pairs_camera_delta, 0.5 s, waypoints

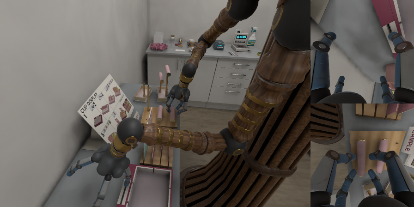R 124 35 1084, -24 79 56, -62 -57 53, 62, tips 0 -40 179, 41 0 179, 0 41 179, -41 0 179. L -214 290 635, -49 73 48, 87 35 35, 195, tips 0 110 179, 110 0 179, 0 -110 179, -110 0 179. Base. Camera 719, 2 -83 -56

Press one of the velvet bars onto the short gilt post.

R: position x=-4 y=+25 z=+18 rotation rx=+0.0 ry=+0.4 rz=+0.3 grip=+1 thumb thumb_x=+0 thumb_y=+0 thumb_z=+0 index index_x=+0 index_y=+0 index_z=+0 middle middle_x=+0 middle_y=+0 middle_z=+0 ring ring_x=+0 ring_y=+0 ring_z=+0 | L: position x=-1 y=+0 z=+0 middle middle_x=+0 middle_y=+0 middle_z=+0 ring ring_x=+0 ring_y=+0 ring_z=+0 | base forward=+1 left=+0 turn_left=+0.0
